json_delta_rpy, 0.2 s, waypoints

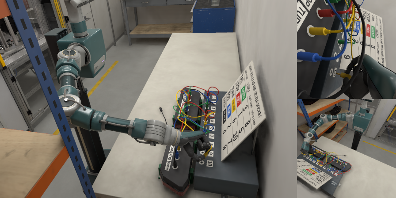R 719 -419 125, 71 -33 -63, 48 87 8, 1, tips 17 35 106, 19 57 108, 7 45 62, -10 43 55, -22 42 50. Base. Camera 731 -1020 788, -28 79 -55, 96 27 -10

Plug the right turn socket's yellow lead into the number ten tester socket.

{"arm": {"position": {"x": 1.3, "y": 1.1, "z": -3.8}, "rotation": {"roll": 1.6, "pitch": -3.7, "yaw": 1.5}, "grip": 0.00, "thumb": {"thumb_x": 2.0, "thumb_y": 10.0, "thumb_z": -5.0}, "index": {"index_x": 1.2, "index_y": -8.3, "index_z": -4.6}, "middle": {"middle_x": 0.0, "middle_y": -0.4, "middle_z": 0.2}, "ring": {"ring_x": -0.2, "ring_y": 0.3, "ring_z": -0.2}, "little": {"little_x": 0.4, "little_y": 0.0, "little_z": -0.1}}}
